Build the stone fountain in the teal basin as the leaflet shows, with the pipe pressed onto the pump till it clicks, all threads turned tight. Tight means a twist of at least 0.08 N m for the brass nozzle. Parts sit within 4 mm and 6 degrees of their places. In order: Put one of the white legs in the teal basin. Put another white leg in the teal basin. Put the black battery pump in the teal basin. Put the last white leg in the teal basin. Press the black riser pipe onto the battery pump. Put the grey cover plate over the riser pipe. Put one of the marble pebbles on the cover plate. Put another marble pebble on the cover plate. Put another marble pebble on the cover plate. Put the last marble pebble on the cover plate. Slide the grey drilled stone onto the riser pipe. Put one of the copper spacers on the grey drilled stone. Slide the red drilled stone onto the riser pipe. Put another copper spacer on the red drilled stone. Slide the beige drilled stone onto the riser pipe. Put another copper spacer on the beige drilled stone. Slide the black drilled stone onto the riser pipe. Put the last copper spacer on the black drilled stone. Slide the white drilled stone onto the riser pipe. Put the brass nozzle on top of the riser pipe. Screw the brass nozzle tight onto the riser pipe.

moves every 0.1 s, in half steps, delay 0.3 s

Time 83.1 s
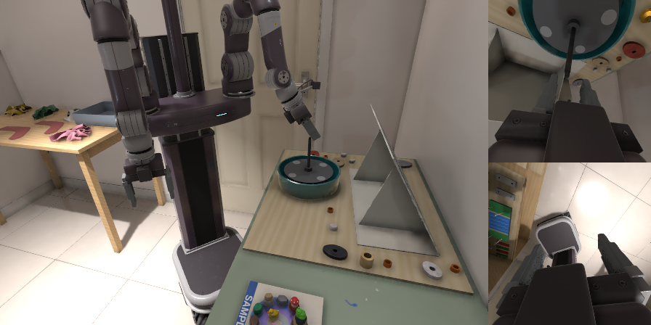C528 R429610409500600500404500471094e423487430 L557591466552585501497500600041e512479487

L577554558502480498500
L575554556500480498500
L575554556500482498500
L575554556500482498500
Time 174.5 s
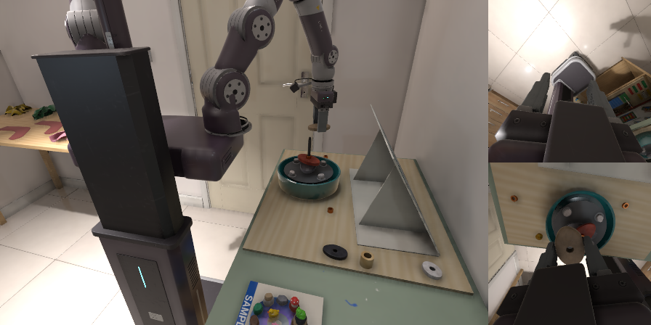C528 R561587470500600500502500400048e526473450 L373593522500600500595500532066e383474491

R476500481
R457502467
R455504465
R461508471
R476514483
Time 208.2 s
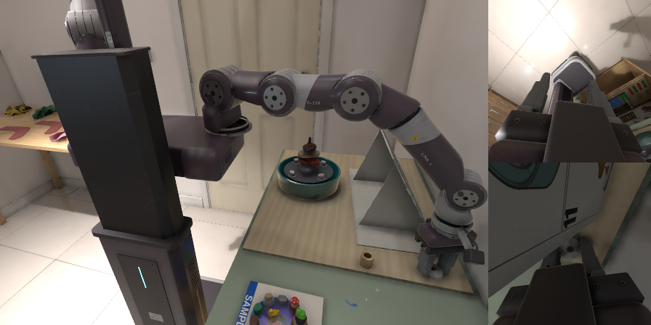C528 R603638360500600500600500504037e556538387 L373593521500600500595500532066e382474492

hold
R486478500
R470458497
R442448493500498500500
R416448490
R406444494500498502500
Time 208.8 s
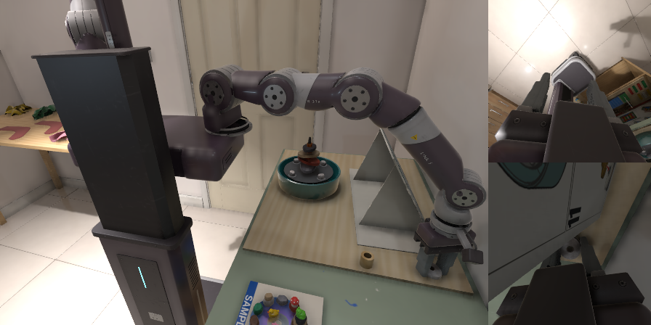C528 R602637360500600500600500504037e556535387 L373593521500600500595500532066e382474492

R404446502
R407448524502496502500
R415450546502494502500
R426458568500492502500
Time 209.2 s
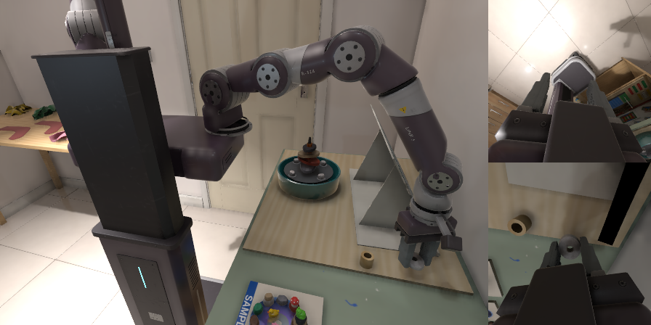C528 R587626359501600499600499505037e550515384 L373593521500600500595500532066e382474492

R438464586500492502500
R448468595502492502500
R452470597502494502500
R454472597502494502500
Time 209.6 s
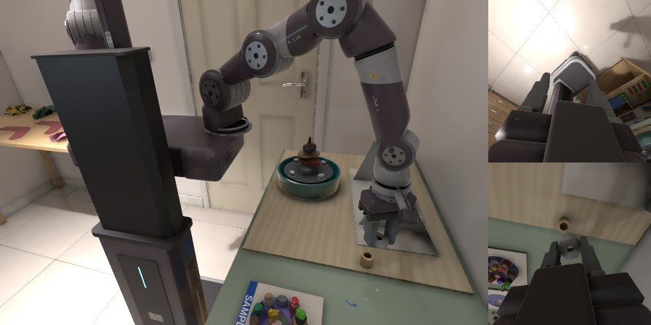C528 R569616367502600499600499509037e542497387 L373593521500600500595500532066e382474492

R454470599502492502500
R456470599502492502500
R458470599502492502500e476468569
R467470601502492502500
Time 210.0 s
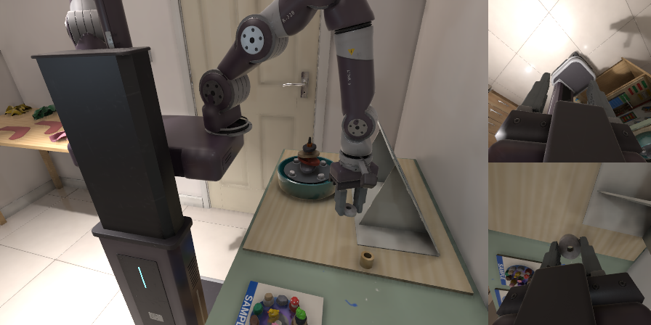C528 R559609388501600499599499514037e539486399 L373593522500600500595500532066e382474492

R479468604502492502500
R495466604502492500500
R509466604502490500500
R521466605502490502500
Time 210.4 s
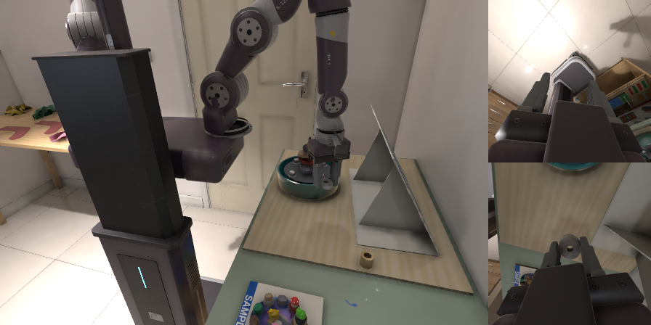C528 R550603410501600499598499520037e535478414 L373593522500600500595500532066e383474491

R529466603504492502500
R534466601504492500500
R534466601504490500500
R532466599502492500500
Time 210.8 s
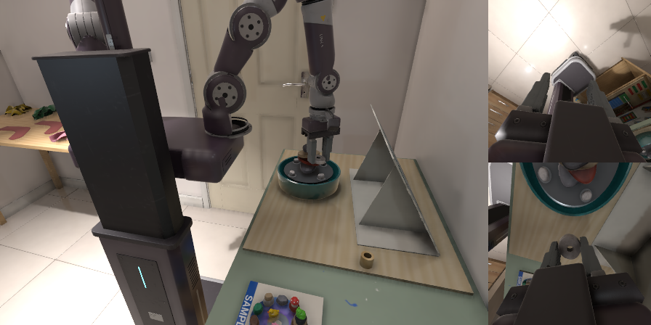C528 R552596432500600499596500527037e530473431 L373593522500600500595500532066e383474491

R530468593502492500500
R526474575502492500500
R519482554
R509488530502498500500
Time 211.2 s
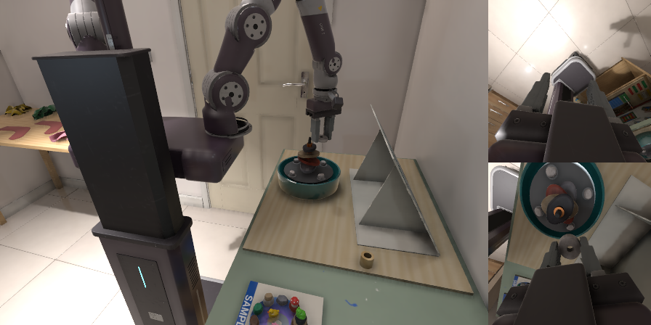C528 R559589454500600499595500533037e526472442 L373593522500600500595500532066e383474491

hold
hold
hold
hold
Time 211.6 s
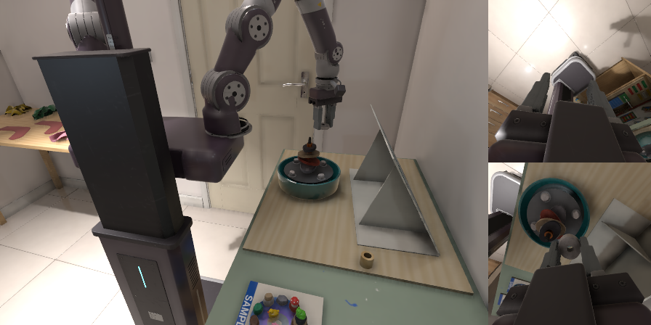C528 R563585467500600499593500536037e525473447 L373593522500600500595500532066e383474491

hold
R500500496
hold
hold
hold
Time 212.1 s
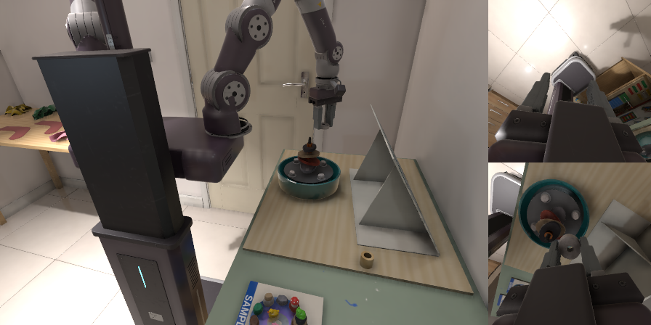C528 R563585467500600500593500536037e525473447 L373593522500600500595500532066e383474491

R478504491
R456512485
R448514485
R452516485
R468518489
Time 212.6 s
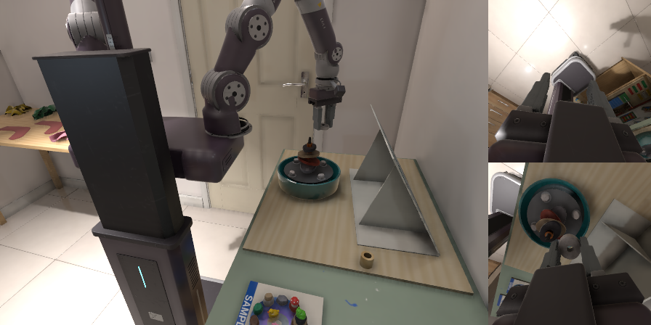C528 R562585466500600500593500536037e525472447 L373593522500600500595500532066e383474491

R486520494
R496518498
R500518498
R498520498
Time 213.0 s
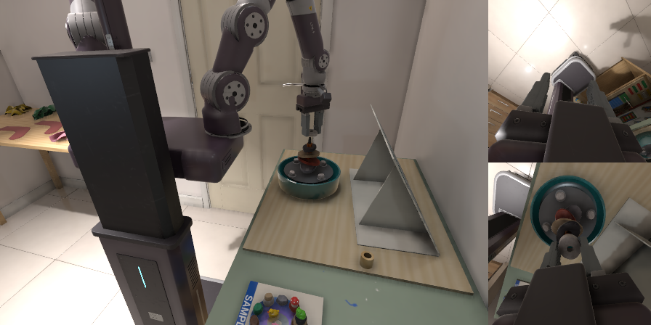C528 R552589463501600500593499536037e523472447 L373593522500600500595500532066e383474491

R498518498
R498516498
R500510498
R500504500
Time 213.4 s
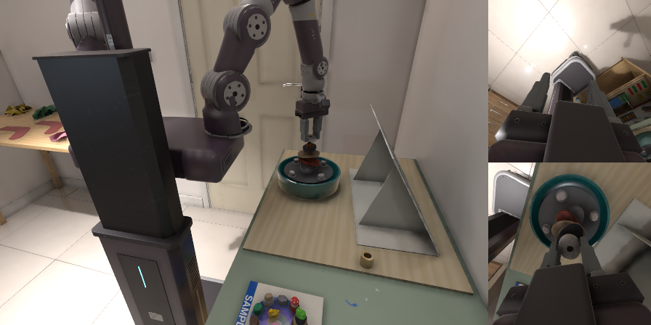C528 R552594463500600500593500536037e526474449 L373593522500600500595500532066e383474491

hold
hold
hold
R500498498500500500512
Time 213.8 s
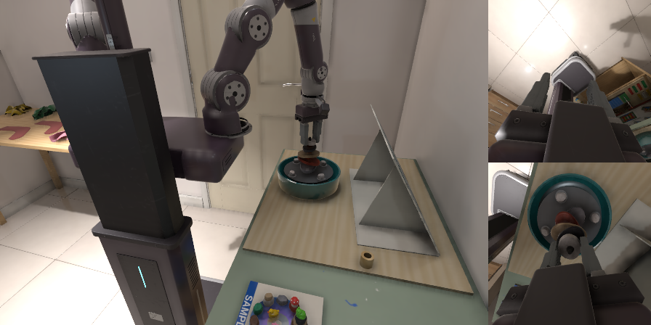C528 R552597463500600500593500536037e528476450 L373593522500600500595500532066e383474491

hold
hold
hold
R496490506
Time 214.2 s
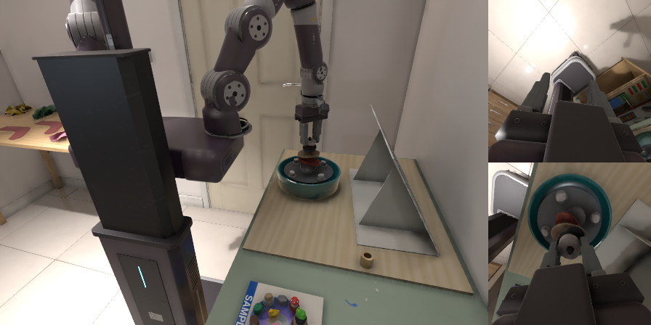C528 R552597463500600500593500536049e528476450 L373593522500600500595500532066e383474491

R490476520
R485464536500502500497
R483460548500506500500
R483486558502514500500
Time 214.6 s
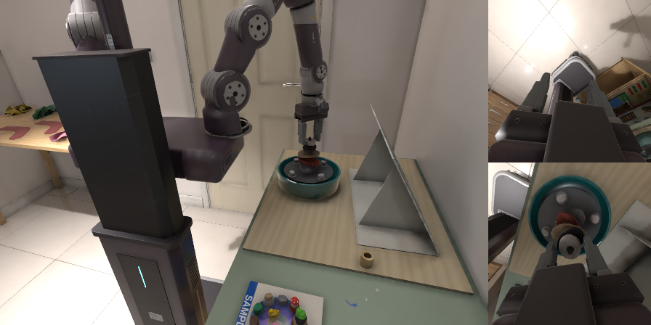C528 R551595464500600500593500536049e527475450 L373593522500600500595500532066e383474491

R486532566502522500500
R490566572500526502500
R492578570500526502500
R492580568502526500500
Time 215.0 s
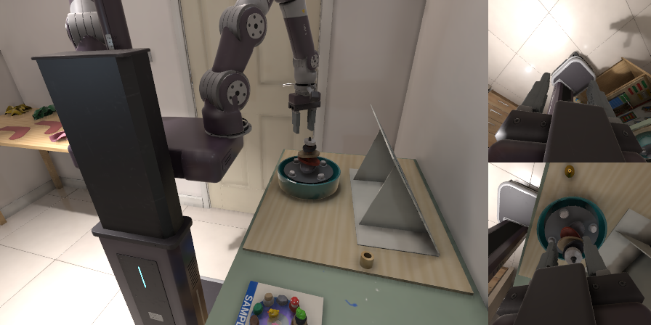C528 R548591476501600500596499529046e521473453 L372593522500600500595500532066e383474491

R490578566502526498500
R488578562502524498500
R491578558504522500500
R493572546504520500500
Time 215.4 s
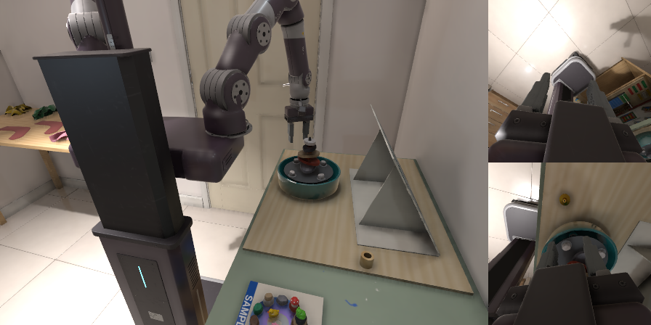C528 R547608491500600499600500510046e527486469 L373593522500600500595500532066e383474491

R495560530502514500500
R498538514502508500500
R500516504
hold
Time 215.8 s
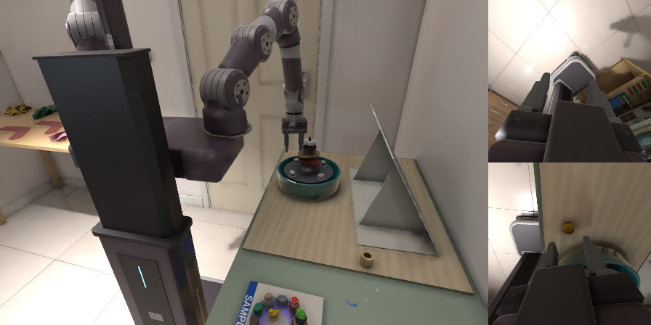C528 R545624503500600499600500494046e529501482 L373593522500600500595500532066e383474491

R498498498
hold
R500512498
R500536498
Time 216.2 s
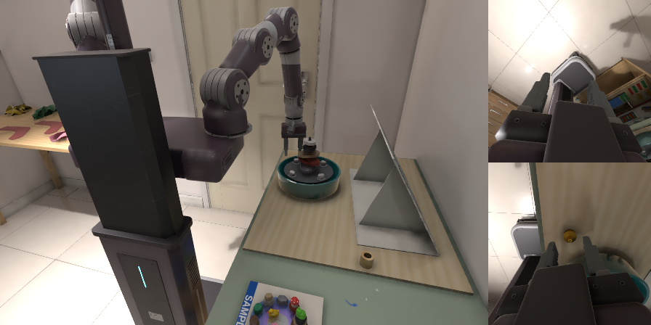C528 R545628504500600500600500492046e530506484 L373593522500600500595500532066e383474491

R500546498
R500540498
R500526498
R500512498
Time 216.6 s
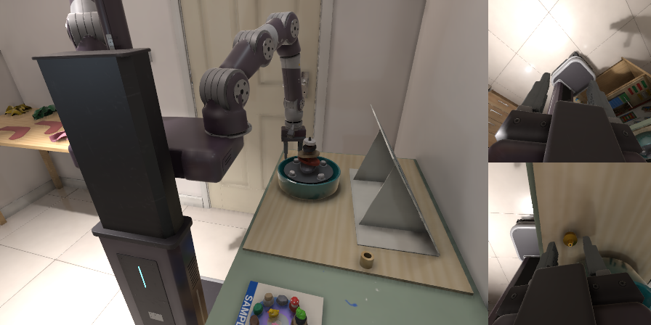C528 R545633504500600500600500492046e530509485 L373593522500600500595500532066e383474491

hold
hold
R500498498500500500460
R500498498500500500460
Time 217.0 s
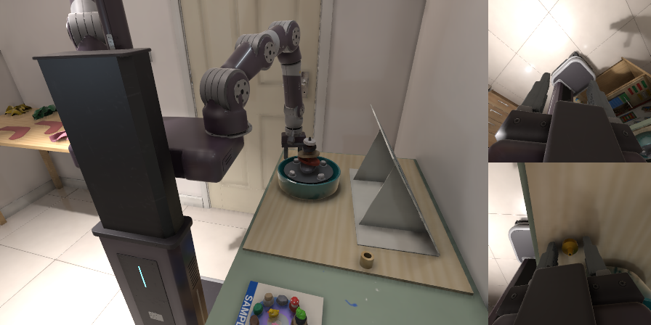C528 R545638504500600500600500492046e532515487 L373593522500600500595500532066e383474491

R500498498500500500460
R498498498500500500490
R498498498500500500490
R500498498500500500490
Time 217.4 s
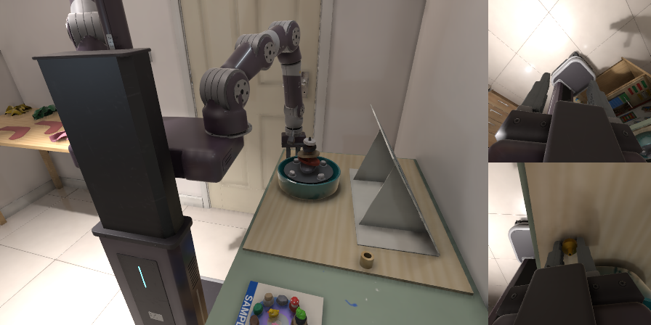C528 R545638504500600500600500492026e532515487 L373593522500600500595500532066e383474491

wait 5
R498476500
R498452500
R500428498
R500412494
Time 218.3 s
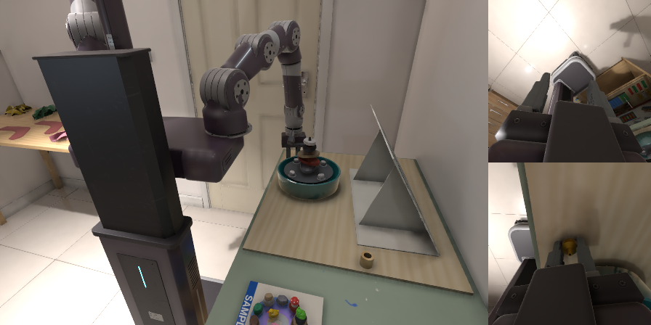C528 R545638504500600500600500492026e532515487 L373593522500600500595500532066e383474491

R502406482
R507406466
R509414450
R512422436
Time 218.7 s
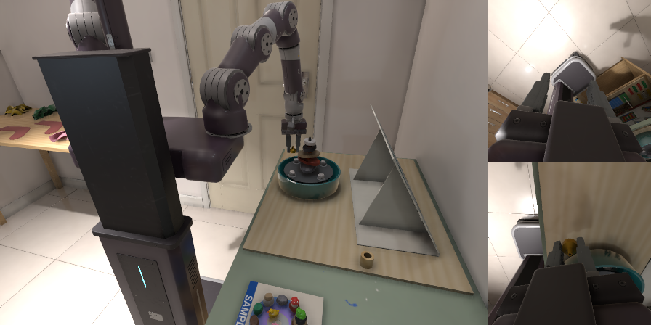C528 R545621503501600501600500492026e529502483 L373593522500600500595500532066e383474491

R514428426
R514432424498500500500
R514438424
R514444424
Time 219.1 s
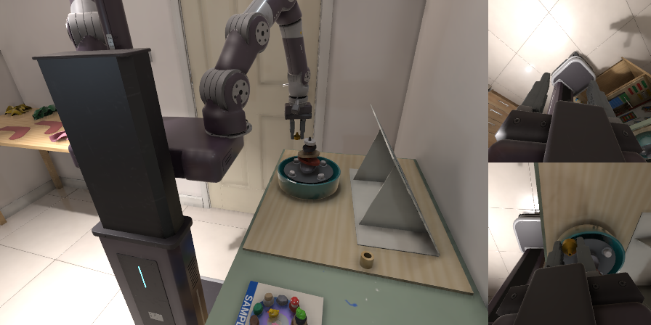C528 R547603492500600501600500492026e525486470 L373593522500600500595500532066e383474491

R512456436
R509468454
R507482476
hold
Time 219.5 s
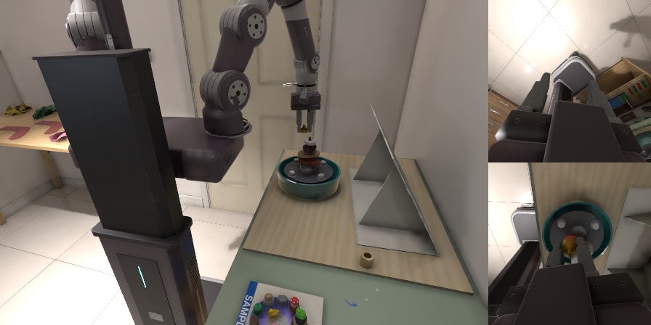C528 R550590476501600501600499492026e522475455 L373593522500600500595500532066e383474491

R500498498
hold
R500498494
R501500476
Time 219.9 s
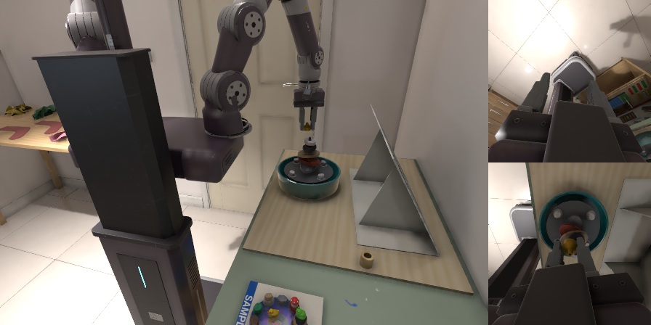C528 R551587472500600500600499492026e520472451 L373593522500600500595500532066e383474491

R503504458
R503508458
R503512468
R500512484
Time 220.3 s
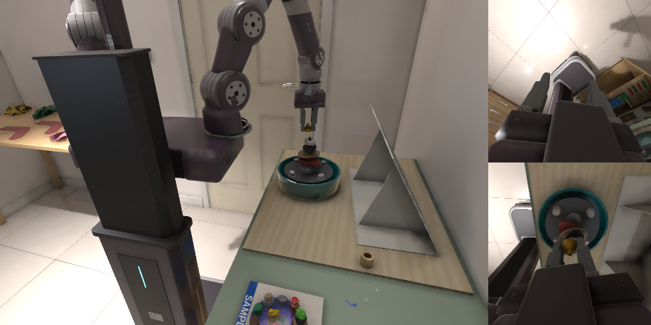C528 R551588468500600500600500492026e520472449 L373593522500600500595500532066e383474491

R500512494
R500510498
R500508498
hold
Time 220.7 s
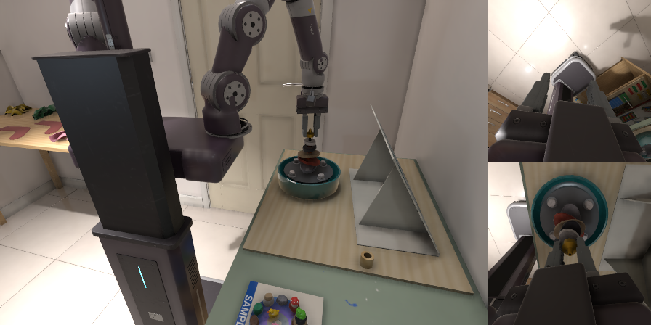C528 R552591463500600500600500492026e523472447 L373593522500600500595500532066e383474491

hold
hold
R498498500500544500500
R498500500500586500500
R500500498500600500500
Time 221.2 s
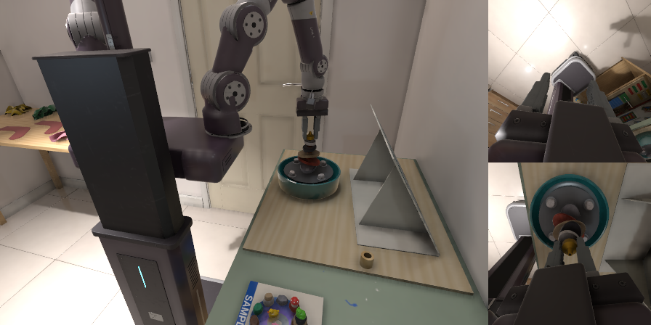C528 R552592463500600500600500492026e524473448 L373593522500600500595500532066e383474491

R500500498500600500500
R498500500500602500500
R498500500500602498500
R498500498500602500500
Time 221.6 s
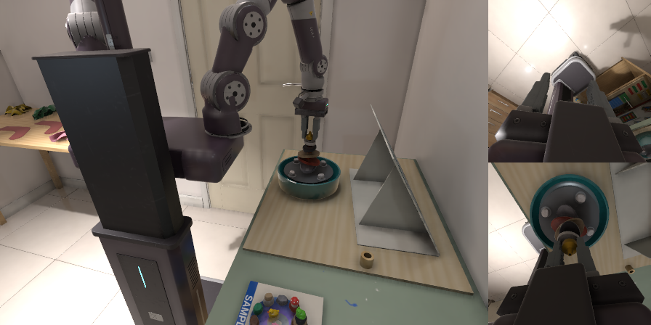C528 R552592463500600500583500444026e524473448 L373593522500600500595500532066e383474491

R500500498500602500500
R500500498500602500500
R498500498500602500500
R498500498500602500500
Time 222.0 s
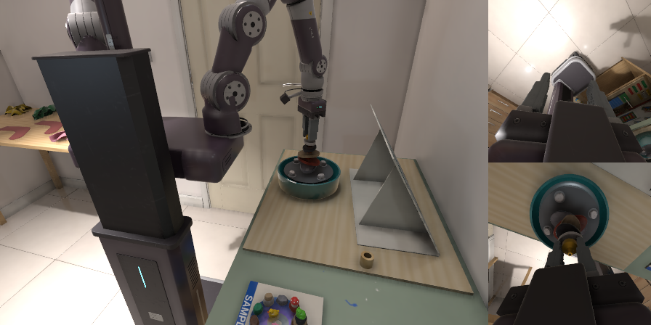C528 R552592463501600500519500402026e524473448 L373593522500600500595500532066e383474491

R498500500500600500500e506498504
R500500500500602500500
R500500500500602500500
R500500498500602500500
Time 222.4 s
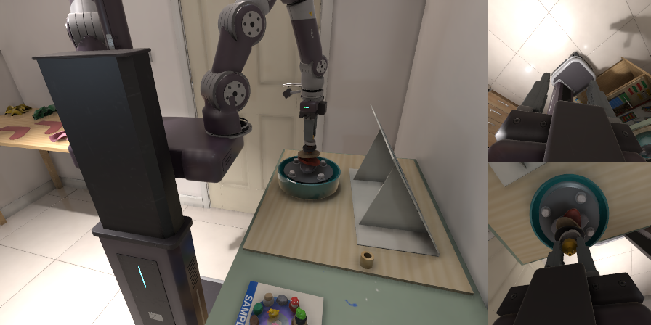C528 R552592463501600500453501412026e524473448 L373593522500600500595500532066e383474491

R500500498500602500500
R500500498500604500500
R498500498500602500500
R498500500500602500500
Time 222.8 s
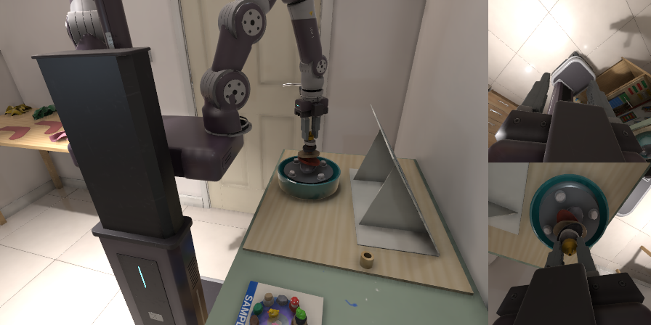C528 R552592463501600500402501479026e524473448 L373593522500600500595500532066e382474492

R500500500500594500500
R500500498500558500500
R498500498500520500500
hold
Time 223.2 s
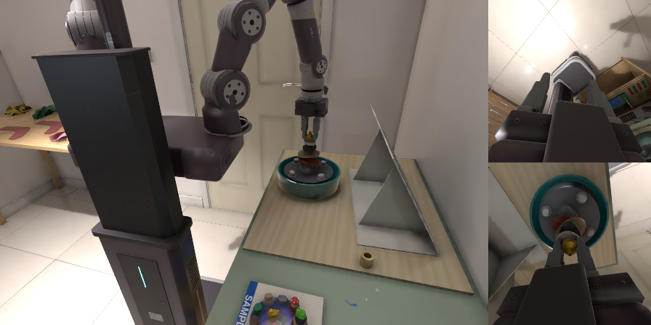C528 R552592463501600500416501554026e524473448 L373593522500600500595500532066e382474492

hold
R500500500500500502511
hold
hold
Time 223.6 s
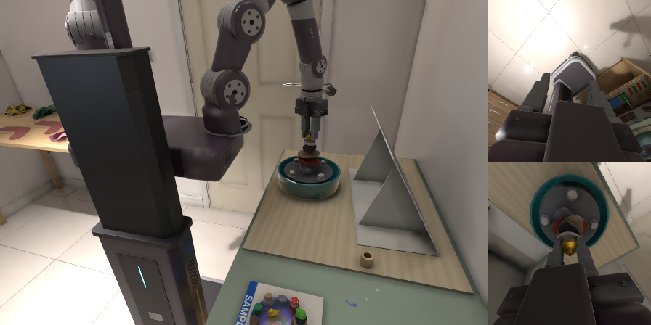C528 R552593463501600500433501574026e524473448 L373593522500600500595500532066e382474492

hold
R498498498500492500500
R498498498500454500500
R498498498502414500500
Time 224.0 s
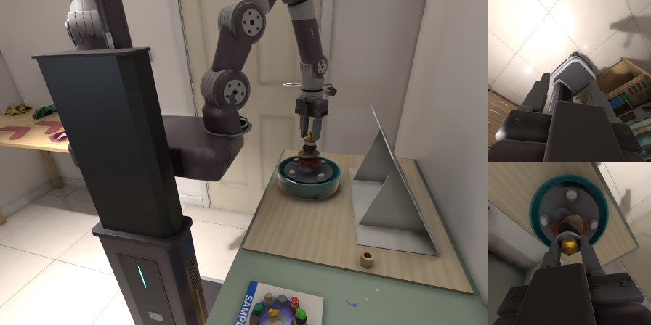C528 R552593463500600500433501574037e524474448 L373593522500600500595500532066e382474492

R500498498502394500500
R500498498500392500500
R498500498500392500500
R498500498500392500500
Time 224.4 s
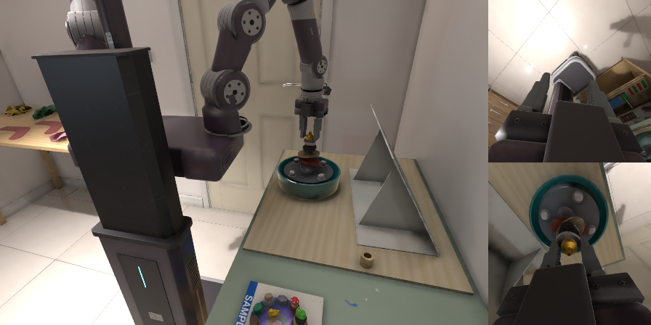C528 R552593463501600500412501548037e524473448 L373593522500600500595500532066e382474492

R500498498500394500500
R500498500500392500500
R498498498500390500500
R498498498500390500500
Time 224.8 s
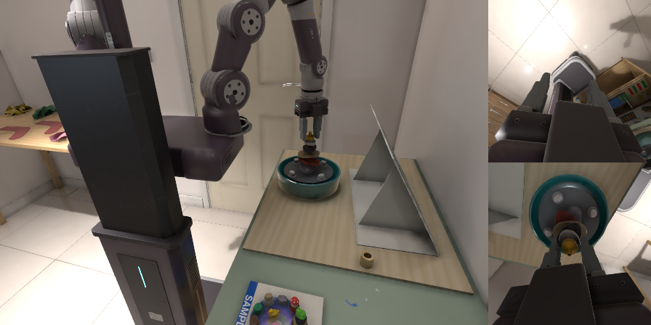C528 R552593463501600500405501468037e524474448 L373593522500600500595500532066e382474492

R500498498500392502500
R500500498500394502500
R498500498500394500500
R498498498500392500500
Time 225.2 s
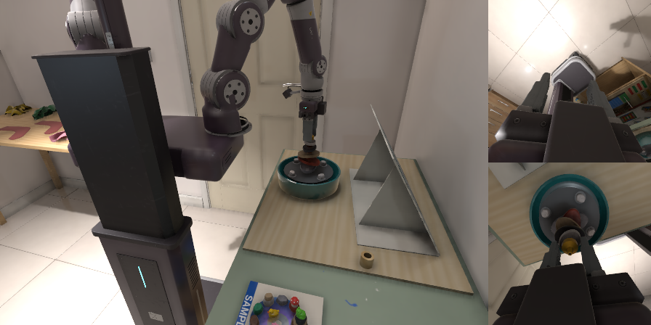C528 R552593463501600500460500408037e524473448 L373593522500600500595500532066e382474492

R498498498500392500500
R500498498500394500500
R500500498500392500500
R500500498500392500500
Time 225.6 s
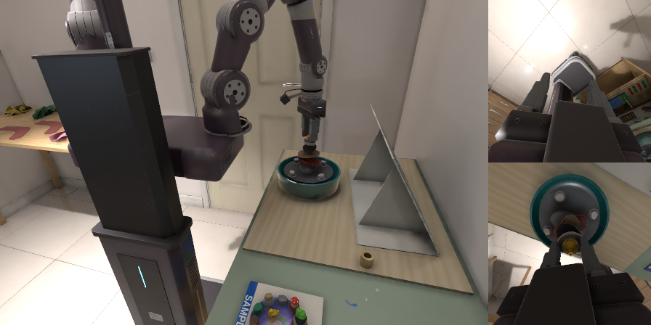C528 R552593463501600500540500408037e524474448 L373593522500600500595500532066e382474492

R500498498500394500500
R500498498500394500500
R500498498500392500500
R500498498500392500500
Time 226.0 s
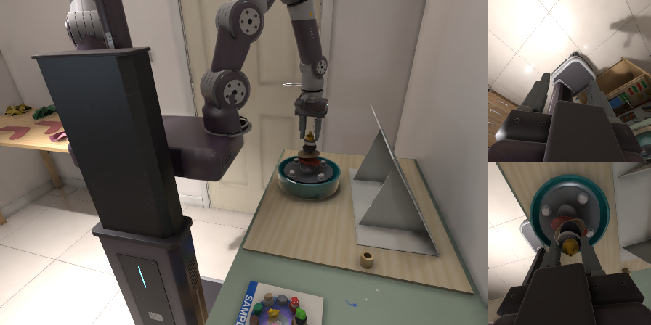C528 R552593463501600500594500467037e524474448 L373593522500600500595500532066e382474492

R500498498500392500500
R500498500500392500500
R500498500500392500500
R500500498500392500500
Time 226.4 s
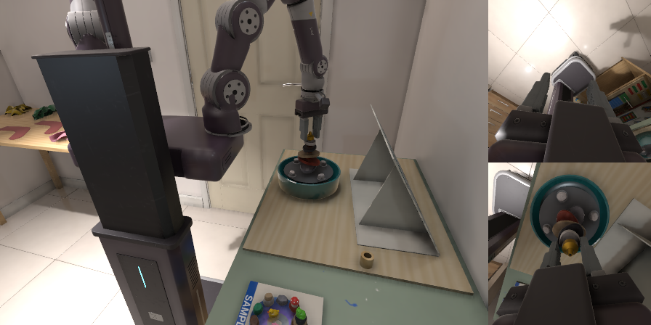C528 R552593463500600500589500546037e524474448 L373593522500600500595500532066e382474492

R498500498502392500500e504498502
R498498500502400500500
R500498500500438500500
R500498498500478500500
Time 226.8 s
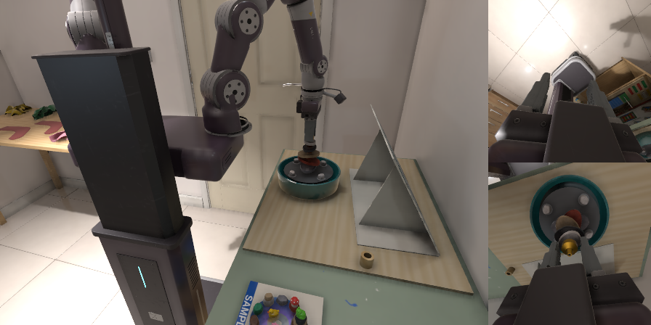C528 R552593463500600499527501596037e524474448 L373593522500600500595500532066e382474492

hold
R498498498500502500463
hold
R500500498
